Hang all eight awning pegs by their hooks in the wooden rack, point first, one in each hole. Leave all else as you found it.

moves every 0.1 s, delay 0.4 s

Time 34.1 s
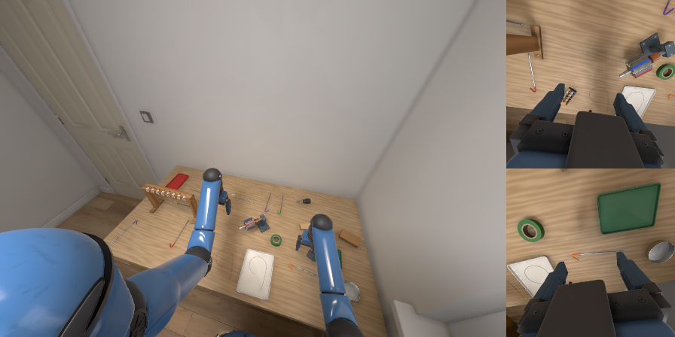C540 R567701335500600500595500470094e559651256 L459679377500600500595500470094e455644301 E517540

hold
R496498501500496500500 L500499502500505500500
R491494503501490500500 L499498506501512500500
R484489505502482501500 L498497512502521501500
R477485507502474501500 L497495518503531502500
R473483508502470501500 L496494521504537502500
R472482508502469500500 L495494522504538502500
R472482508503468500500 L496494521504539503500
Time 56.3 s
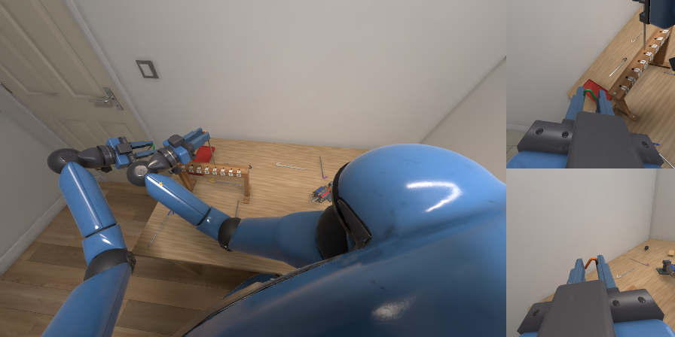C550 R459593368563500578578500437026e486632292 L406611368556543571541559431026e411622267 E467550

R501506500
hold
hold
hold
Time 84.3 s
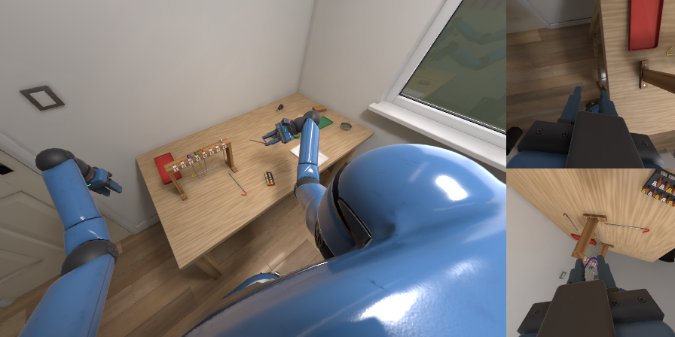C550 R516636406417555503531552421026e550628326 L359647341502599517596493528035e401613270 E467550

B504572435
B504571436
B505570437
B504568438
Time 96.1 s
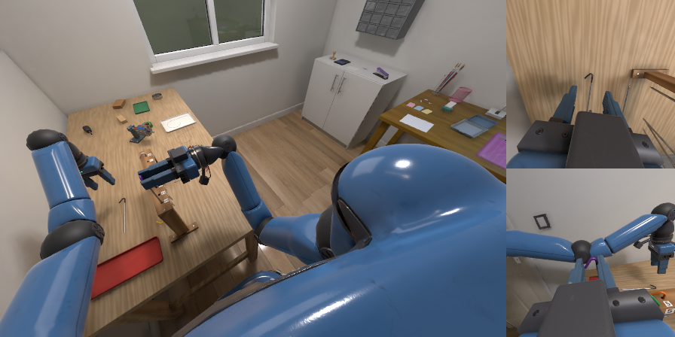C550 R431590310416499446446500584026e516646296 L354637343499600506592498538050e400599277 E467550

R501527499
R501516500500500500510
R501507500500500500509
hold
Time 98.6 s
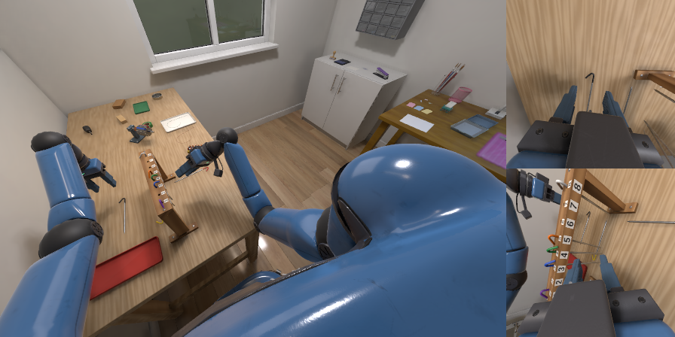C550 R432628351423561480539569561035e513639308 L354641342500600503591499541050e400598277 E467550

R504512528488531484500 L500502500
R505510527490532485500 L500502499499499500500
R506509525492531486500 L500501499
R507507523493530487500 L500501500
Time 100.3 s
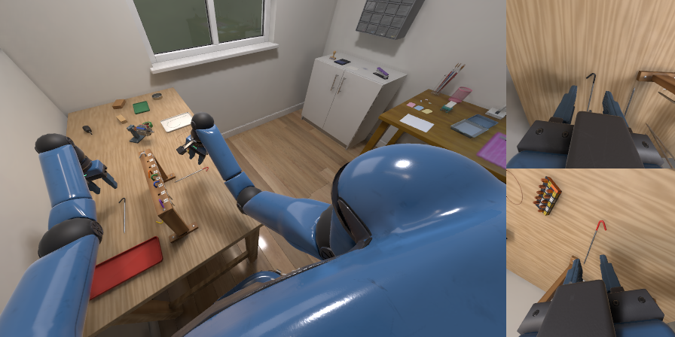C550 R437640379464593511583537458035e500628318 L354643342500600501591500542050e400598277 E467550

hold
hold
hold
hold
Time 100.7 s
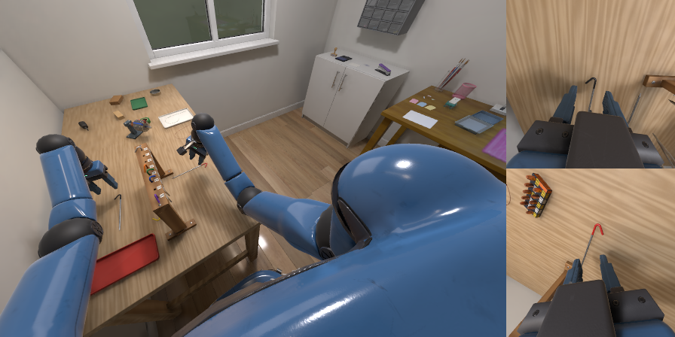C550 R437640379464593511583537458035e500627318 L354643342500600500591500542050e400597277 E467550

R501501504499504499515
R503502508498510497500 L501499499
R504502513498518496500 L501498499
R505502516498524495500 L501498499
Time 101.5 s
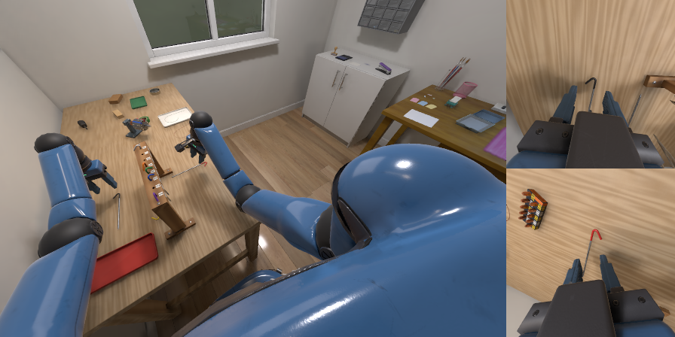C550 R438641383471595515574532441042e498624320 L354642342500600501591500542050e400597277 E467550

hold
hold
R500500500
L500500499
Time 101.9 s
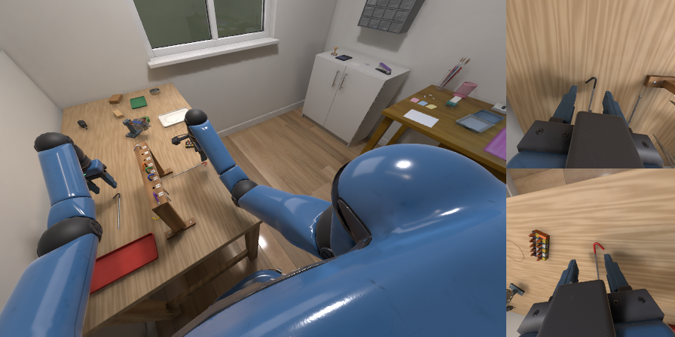C550 R440642389483597519555526421050e495620321 L354642342500600500590500543050e400597277 E467550

hold
hold
R501503498496500496500
R501508497492500493500 L500501500
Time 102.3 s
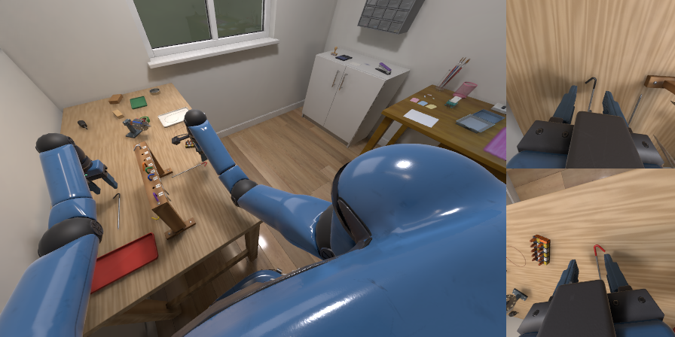C550 R441643389484597520554526420050e495620321 L354643342500600500590500543050e400597277 E467550

R501514497489499490500 L500509500
R502520496487499489500 L500517500500501499500
R502523497491500493500 L500526500
R501523498496500497500 L500530500
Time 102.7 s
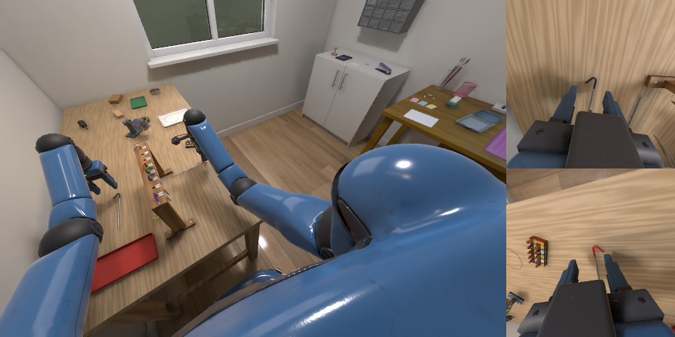C550 R441644389487598516555520419050e495619322 L354643342500600500590500543050e400597277 E467550

R501518499 L501524499
R500511500500500500460 L500514499501500500460
R500506499500500500460 L500506500501500500460
R500502500501500500460 L500501500500500501460
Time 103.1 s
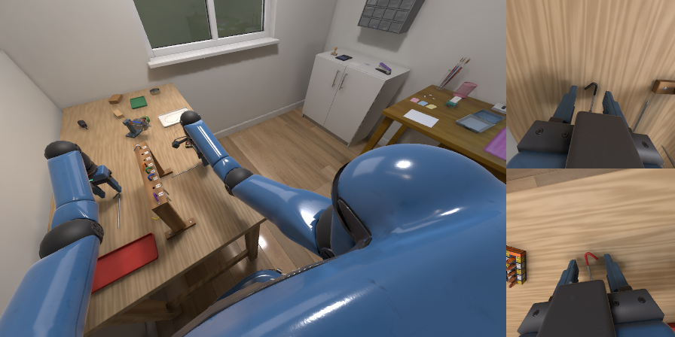C550 R442653387500600501557501418050e491611326 L354652342501600499591499542050e400598277 E467550

R500500500 L501500500500500500460
R500500500500500500465
R500500500 L500500500500500500500
hold
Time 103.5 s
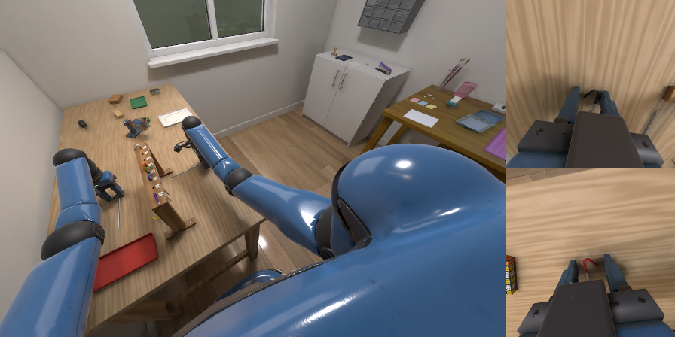C550 R441658388500600500557500418035e491612326 L354658342500600500591500542027e400600277 E467550

hold
hold
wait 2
R501494501500498500500 L500493502501500500500
R503488504501494501500 L501485504503501500500
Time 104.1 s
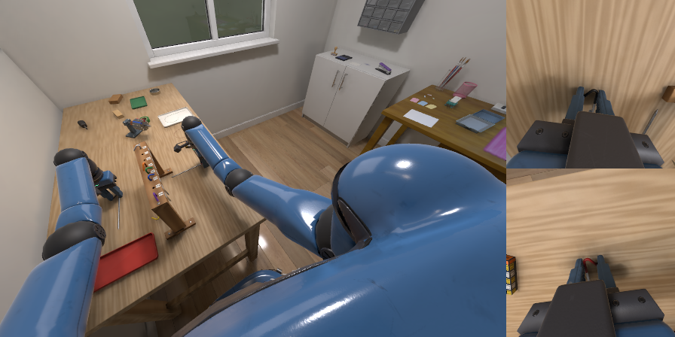C550 R441657387500600500557500418026e491612326 L354658342501600500591499542026e400600276 E467550

R506485509505484503500 L503478510508502499500
R507485513508473505500 L504475515513504498500
R502482513509467507500 L506474517516505498500
R495480510510466509500 L506473517517505498500
R488478505511467512500 L507473517518506499500
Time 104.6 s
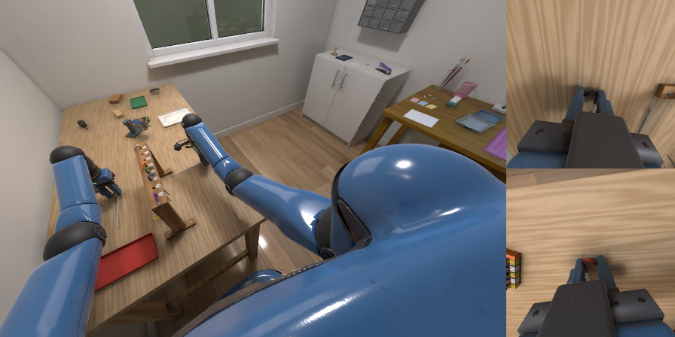C550 R443654389498600504567504426026e492613326 L355652344501600506591496541026e401601275 E467550

R484477500511467514500 L508471516519507500500
R480476495513468515500 L510468515520507501500
R479475490514469516500 L510464515521507501500
R477473486516470516500 L510463513521507502500
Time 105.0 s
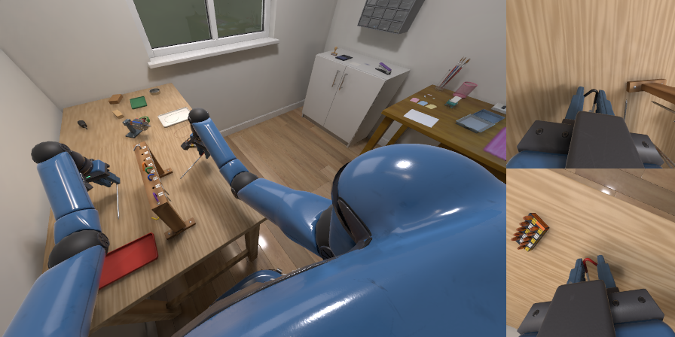C550 R441645394480597514592524469026e497617325 L357640352505595531594485531026e401607272 E467550

R476472483518471516500 L511464510521507503500
R476471480519472517500 L513468507522508505500
R478469479520473518500 L513472505522508506500
R480467477522475518500 L514479502521508508500
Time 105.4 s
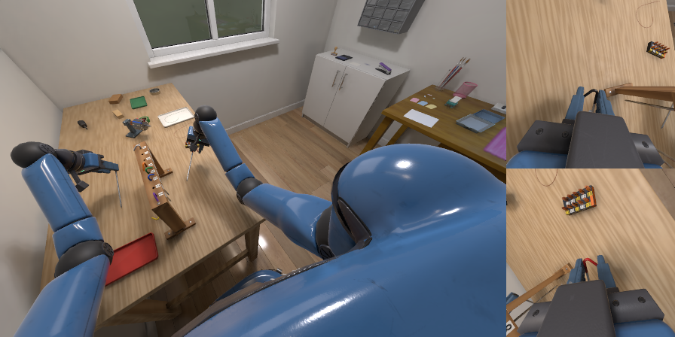C550 R431634390450585518586546522026e501623323 L362625358508581558597480515026e401613268 E467550

R482466476523477518500 L515484500521507510500
R485467476523480517500 L514489497520506511500
R488469478521484516500 L513492495518504510500
R492477483516489512500 L510495496513503507500
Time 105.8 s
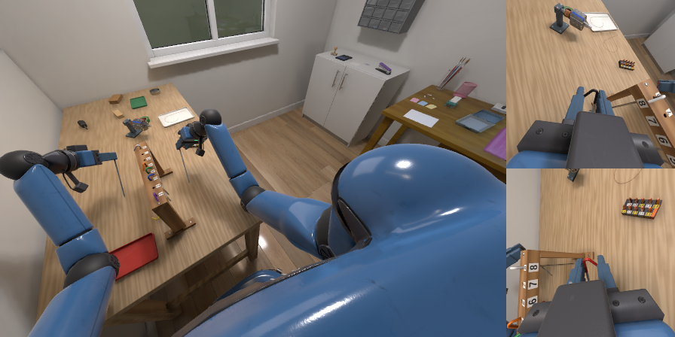C550 R422620381424563515554550568026e504629318 L368612360510559580599488497026e405622262 E467550

R495486489510493508500 L507497497508502504500
R498494495504497504500
hold
hold
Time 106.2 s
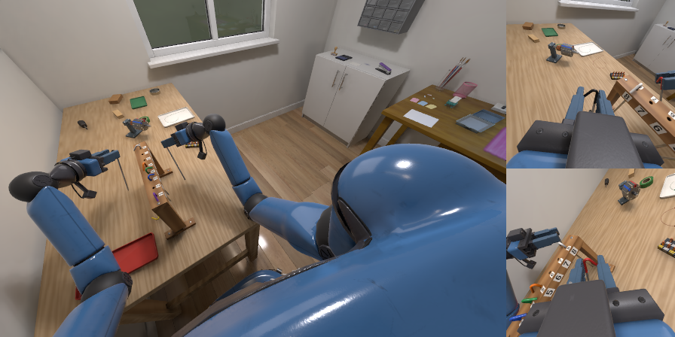C550 R416607372409540511525533591026e506633314 L373609359509537592599504489026e410632254 E467550

hold
R500499500 L500499500
R500495500e500496500 L500495500e500496500
R500489500e500489500 L500489499e501490499
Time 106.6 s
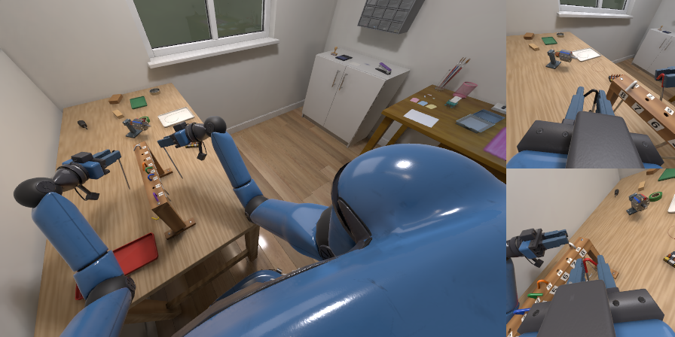C550 R415606370407536510521530593026e506633313 L374608358509535593599505489026e411633253 E467550

R500482500e500482500 L501482499e501483499
R500477499e500478501 L501477499e500479500
R501472499e499477502 L500472500e499477502
R501475500e499478502 L500475500e499478501
R500480500e500480500 L500480500e500480500
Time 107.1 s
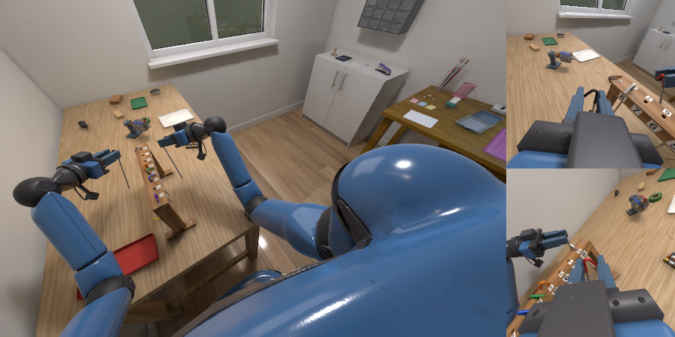C550 R415605370407536510522531593026e506632313 L374608358509535593599505489026e411632253 E467550

R500482500e501481499 L500482500e501481499
R500480500e500480500 L500480500e501480499
R500479499e500479500 L501479499e501480500
R500479499e500480500 L501478499e500480500
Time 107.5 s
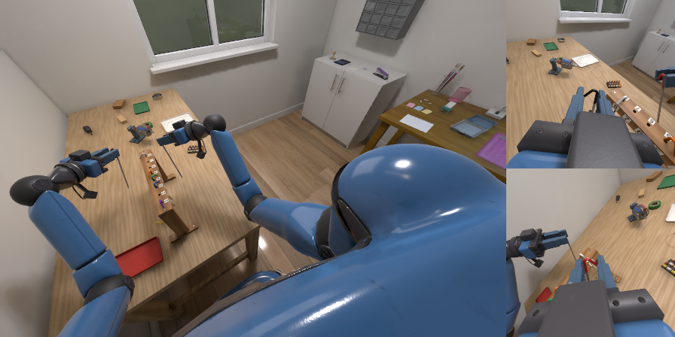C550 R415604370407536510522530593026e506633314 L374606359509535593599506489026e411632254 E467550

R501479500e500480500 L500479500e500480500
R501482500e501481499 L500482500e501481499
R500487500e502483497 L500487500e502484497
hold
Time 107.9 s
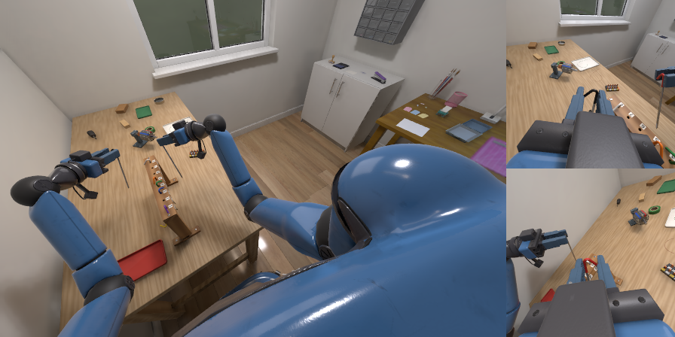C550 R415604370407536510522530593026e506632314 L374607358509535593599505489026e411631253 E467550

R500498499
L500499500
hold
hold
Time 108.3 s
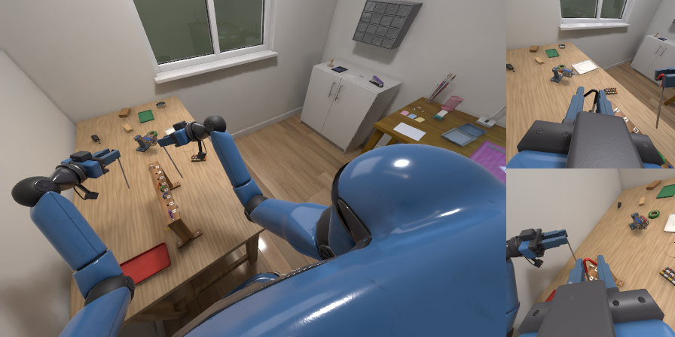C550 R415606370407536510522531593026e506633313 L374608359509535593599505489026e411633253 E467550

L505491497504500500500
L510482494507501500500
L517470490511503500500
L524463488515504498500
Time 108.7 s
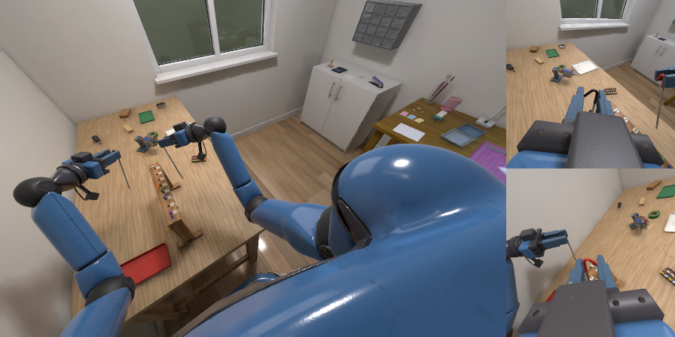C550 R415606370407536510522531593026e506633313 L374608358509535593599505489026e411633253 E467550

L530468489514506493500
L535478493511508490500
L535488503510508492500
L531497511509507496500
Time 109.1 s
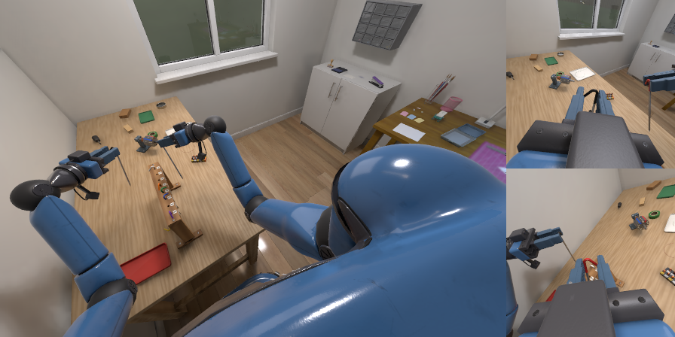C550 R415606370407536510522531593026e506633313 L379599355511522597599507487026e414636250 E467550

L521503511506504500500
L511507508503501502500
L505505503
L501501500
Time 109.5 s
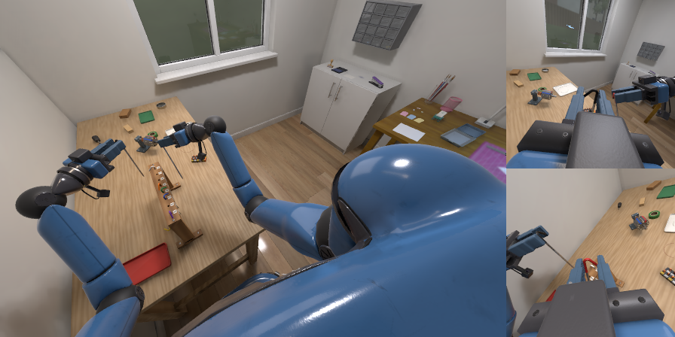C550 R415605370407536510522530593026e506633313 L394591355523504597597498477026e419639248 E467550

hold
L500499500
hold
hold
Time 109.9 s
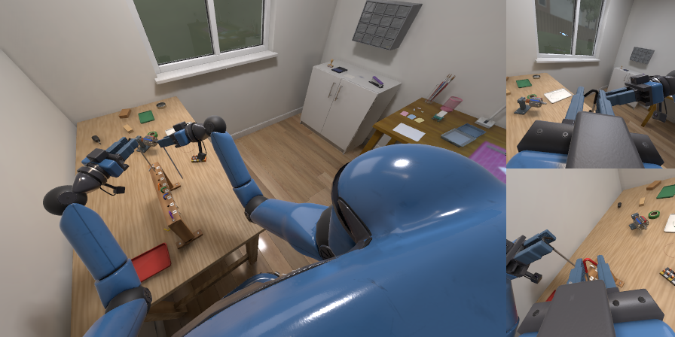C550 R415605370407536510522531593026e506633313 L399593357525500597597500475026e421640248 E467550

L500502499
L500505499
L500507500
L500508500
L500508500
L500506500
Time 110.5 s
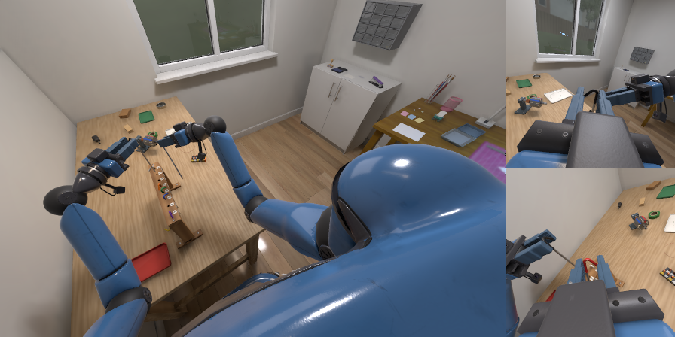C550 R415605370407536510522531593026e506633313 L399593357525500597597500475026e421640247 E467550

L500503499
hold
hold
hold
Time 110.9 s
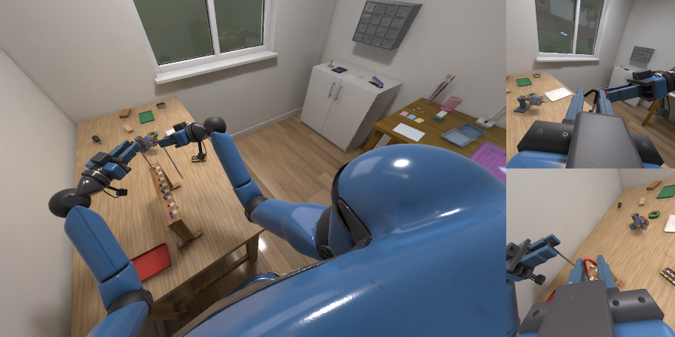C550 R415605370407536510522531593026e506633313 L398597357525500597597500475026e422641246 E467550

L501508500
L501518500
L500530500
L500540500
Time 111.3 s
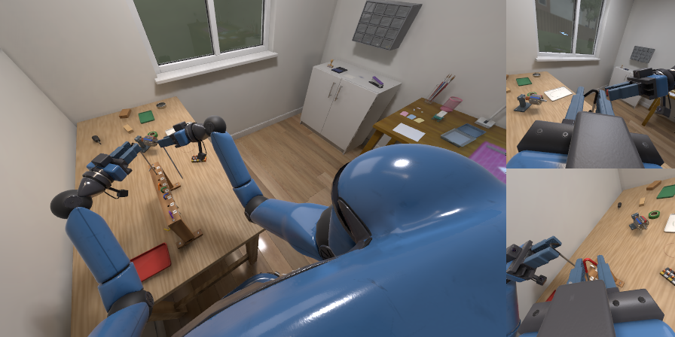C550 R415605370407536510522530593026e506633313 L398597357525500597597500475026e422641246 E467550

L500546500
L500545500
L500542500
L501537500
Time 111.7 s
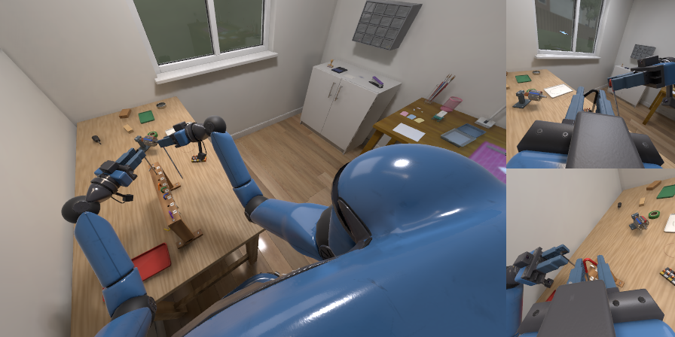C550 R415605370407536510522531593026e506633313 L398610357525500597597501475026e425644241 E467550

L501526500
L500516500500500500510
L500507500500500500509
hold
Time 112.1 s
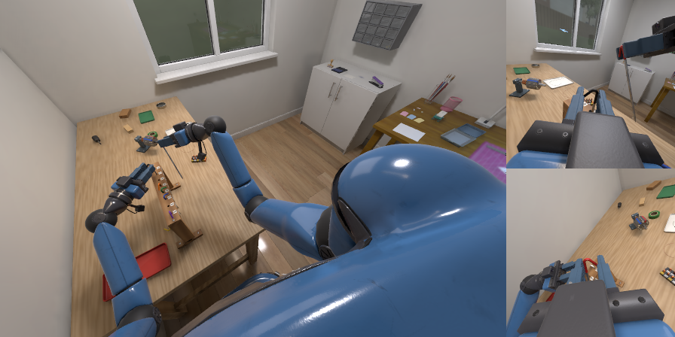C550 R415605370407536510522530593026e506633313 L399629357525500597597501475026e429647237 E467550

hold
hold
hold
hold
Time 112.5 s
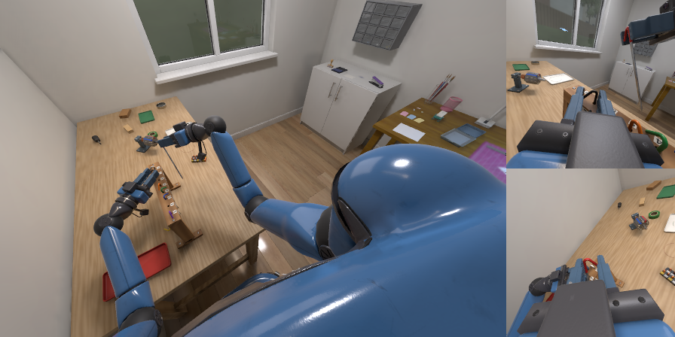C550 R415605370407536510522531593026e506633313 L399633358525500597597501475036e429647236 E467550

hold
R500498499502499501500 L498498495499501497515
R500496498505498501500 L495497491497501493500
R499496498506498501500 L491499490492500483500
R499496497506498501500 L488502490487500474500
R499496497506498501500 L487506490484499470500
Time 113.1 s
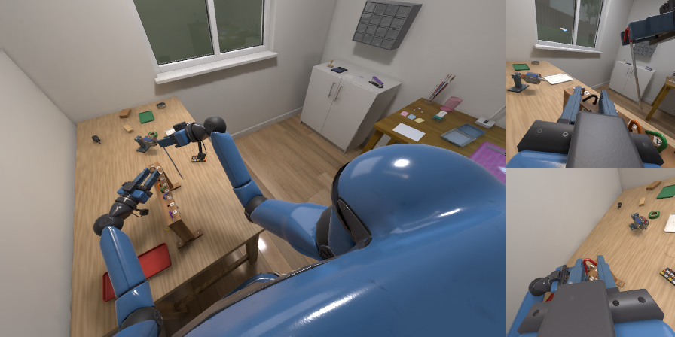C550 R415605370407536509521529593026e506633313 L398633357526500597597499474035e429647236 E467550

R499496497506498501500 L488509490483499468500
R500496497506498501500 L491512490482498468500
R500495497505498501500 L493515491480498469500
R500495497505498501500 L496517492479497470500
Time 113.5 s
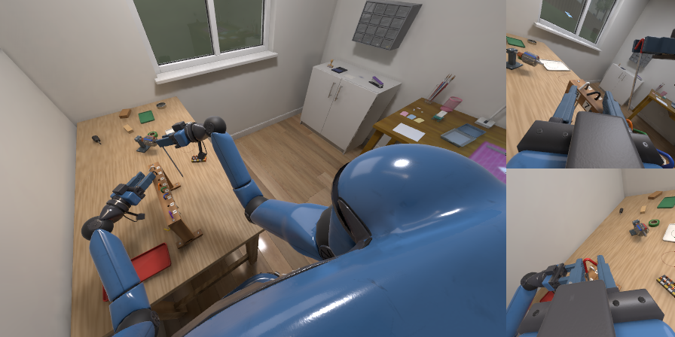C550 R415603369406533510518521596026e506634313 L393634352527508596590462478050e427647235 E467550

R500496498506498501500 L498519492478497472500
R500497498506498501500 L499522491476496473500
R500496497505498501500 L500522490475495474500
R500495497505498501500 L501522489474493475500
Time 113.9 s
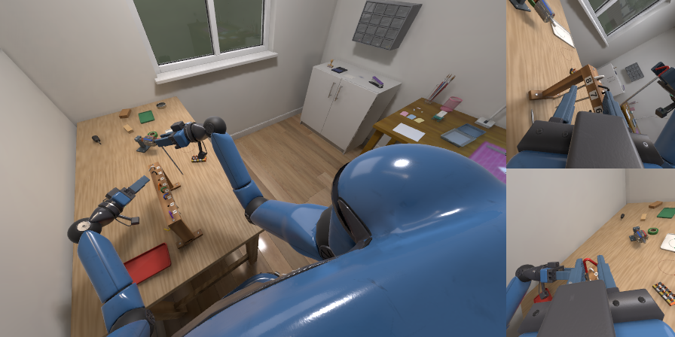C550 R415602368406531510514513598026e506634312 L390641348531523592561421499050e424646236 E467550

R500495497505499501500 L503522489473492476500
R500495497505499501500 L505521488473492477500
R500495497504498501500 L507519487473491477500
R499494496504498502500 L510518488473490477500
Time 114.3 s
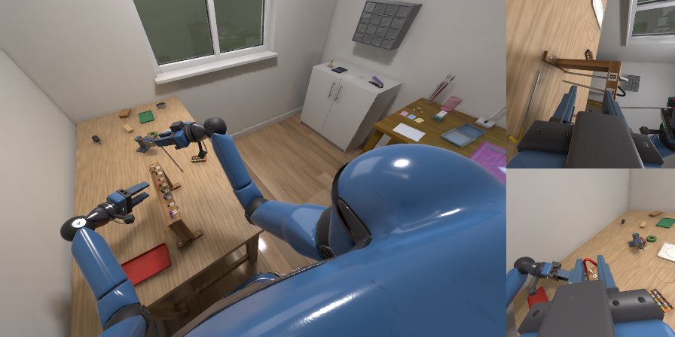C550 R415600367405529509511504599026e507634312 L390651344537543582525410536050e421644238 E467550

R499494496504498502500 L513517489473490478500
R499495496503498502500 L516516488472490479500
R499495496503498503500 L518515488471491480500
R498496495504498503500 L519514488471491482500
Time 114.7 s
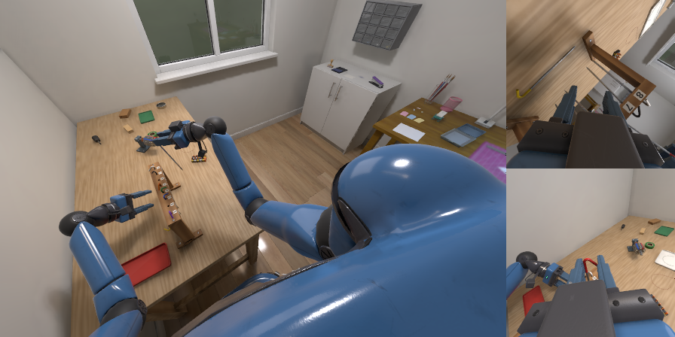C550 R414598366404527509509498600026e506635312 L393659339545560566488431571050e419642242 E467550

R497496495505499502500 L519513489473491484500
R498496495505499502500 L514510491479494488500
R499497496504499501500 L509507493487497493500
R499498498503499501500 L505503497494499497500
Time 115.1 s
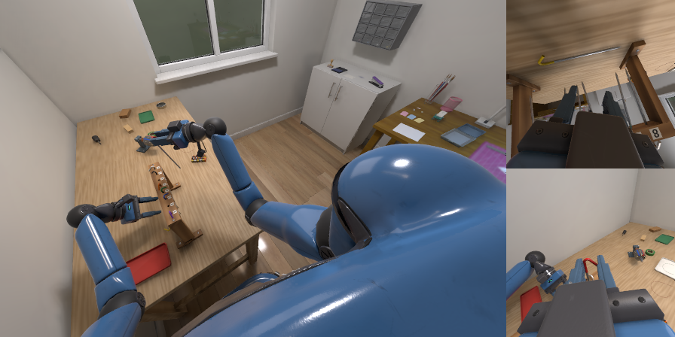C550 R414596364403523508506492600026e507635311 L401667333557569545461475588050e418640246 E467550

hold
R500500500500500500500 L500500500500500500500
hold
hold
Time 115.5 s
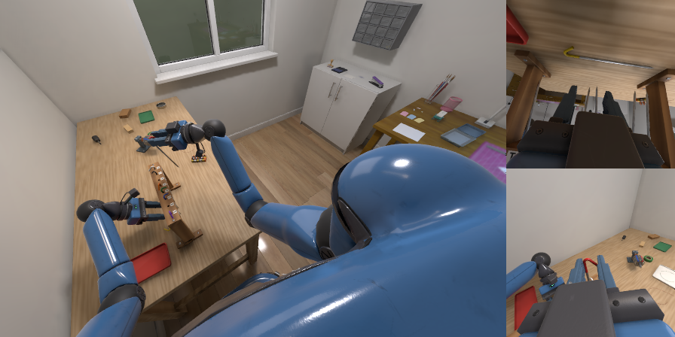C550 R413595362402520508505486599026e507636310 L405670330563571533453500588050e417638249 E467550

hold
L500508502500498500500
L500517505500497500500
L500526505500497500500
L500530503
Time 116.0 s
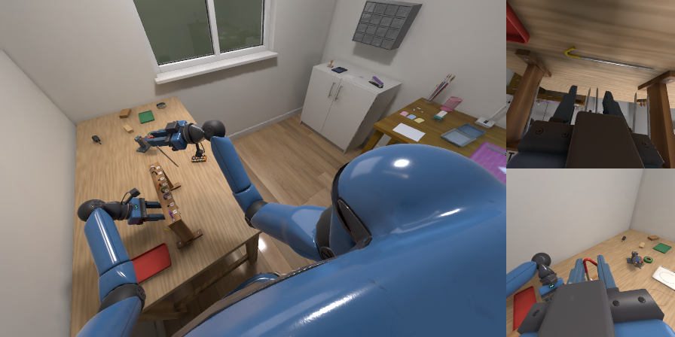C550 R413595362402520508505486599026e507636310 L405670330563571533453500588050e417638249 E467550

L500524501
L500515500
hold
L500501499
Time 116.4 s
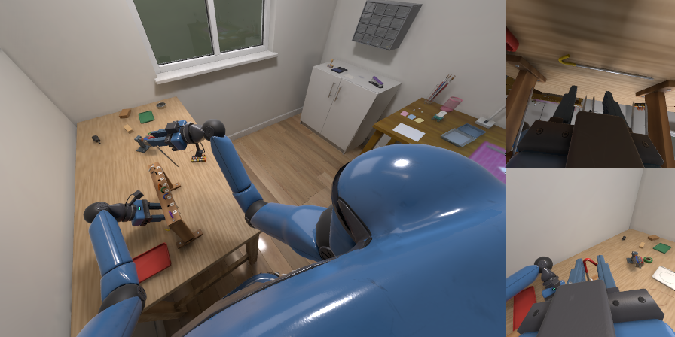C550 R413595362402520508505486599026e506636310 L405679332562570535450501587050e418639248 E467550

hold
hold
L495500497
L490500494
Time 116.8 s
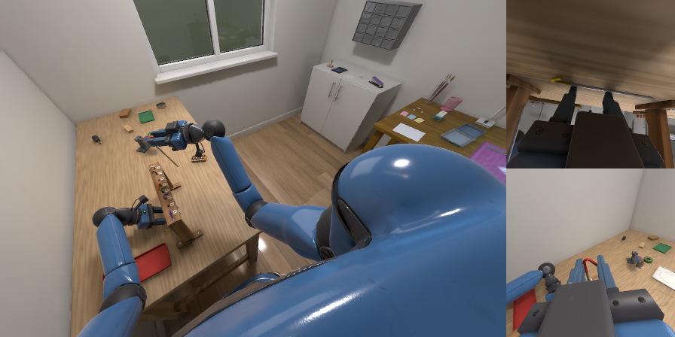C550 R413595362402520508505486599026e506636310 L405685332562570535450500587050e418638248 E467550

L486500492
L485500491
L485500491
L486500491
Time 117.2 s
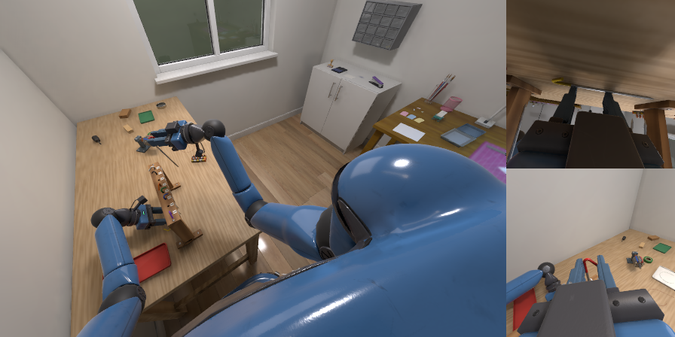C550 R413595362402520508505486599026e506636310 L403685331561570535450500587050e417638248 E467550

L485500490
L485500491
L486500492
L489500493
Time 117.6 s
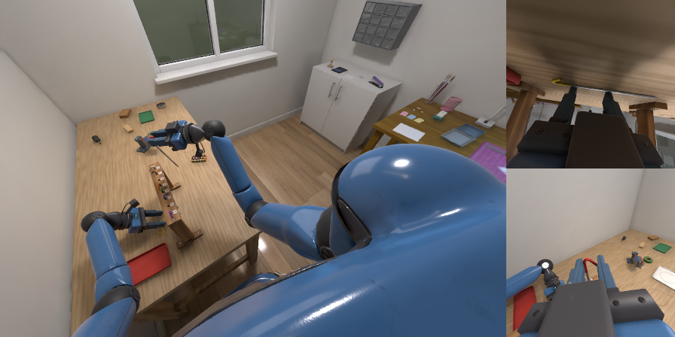C550 R413595362402520508505486599026e507636310 L396685327562570536450500587050e414637247 E467550

L494500496
hold
hold
hold
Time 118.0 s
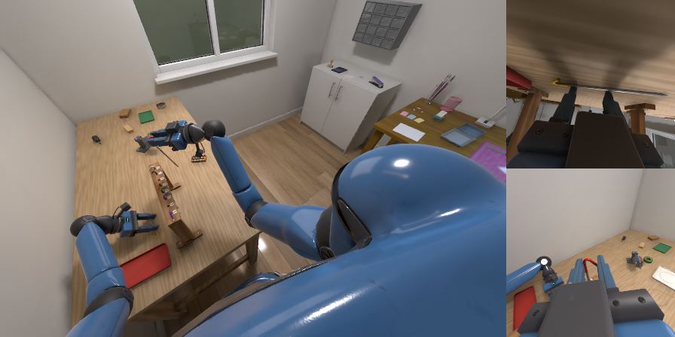C550 R413595362402520508505486599026e506636310 L390685324562570536450500587050e410636247 E467550

hold
R499496497500500502500 L502496500502503504500
R498492495499499504500 L503493499503507508500
R498490493498498506500 L503493496506515516500
R496491492497498507500 L502494493509522523500
R495494490495498506500 L503495491509525526500
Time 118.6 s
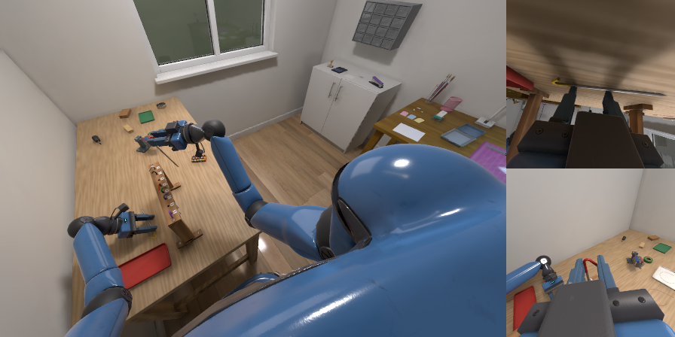C550 R413595362402520508505486599026e507636310 L390685323561571535450500587050e411637246 E467550

R495496490495498505500 L501494491508526527500
R495498490495498504500 L500492490506527527500
R494501491496498503500 L500491489504528526500
R494502492497498503500 L500490488503528526500
